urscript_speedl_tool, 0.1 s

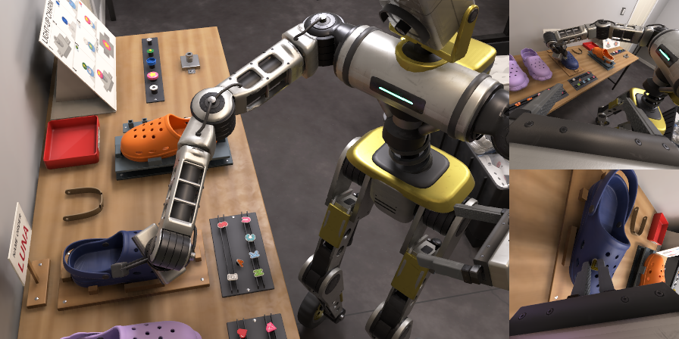R -228 937 679, -36 79 50, -55 -61 57, 14. L 286 666 521, -68 42 60, 64 -5 76, 110. Base. Camera 1830, -1 71 71, 100 1 0

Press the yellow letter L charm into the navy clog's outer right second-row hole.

speedl(in_tool([-0.007, -0.003, 0.004, 0.00, 0.00, 0.00]), a=5) # right
rq_move(237) # right
speedl(in_tool([0.000, 0.000, 0.000, 0.00, 0.00, 0.00]), a=5) # left
rq_move(0) # left
set_base([0.000, 0.000, 0.00])
